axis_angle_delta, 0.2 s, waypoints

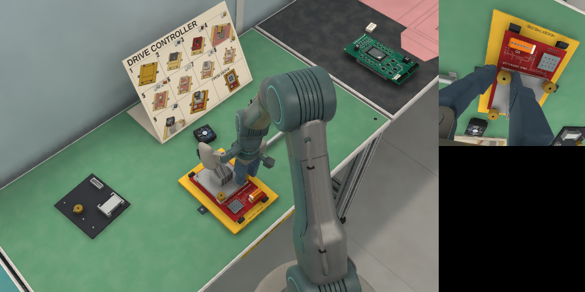R 453 -150 51, 1 9 -100, -7 99 9, 30. Base. Camera -120 407 1273, 46 -38 -80, -63 -78 1

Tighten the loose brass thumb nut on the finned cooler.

position: -0.7 -0.2 0.1; rotation: 0.01 0.02 1.00 29.5
base: 0.0 0.0 0.0
